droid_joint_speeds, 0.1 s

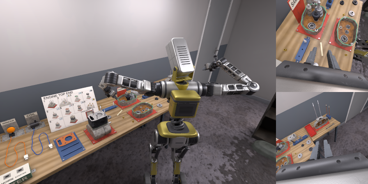R joints 68 100 -32 128 -85 64 24, 405 -347 448, 80 17 -57, 20 -98 -1, 14. L joints 38 120 -73 102 -27 48 -91, 288 507 194, 42 -40 -82, -69 -72 -1, 35. Torso joints 415. Base. Camera -905 379 893, 88 -6 -47, -5 -100 4

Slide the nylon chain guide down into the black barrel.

[0.00, 0.00, 0.00, 0.00, 0.00, 0.00, 0.00, 0.88, 0.12, -0.10, -0.63, 0.35, 0.20, -1.01, 0.00, 0.68, 0.000, 0.000, 0.000, 0.00]
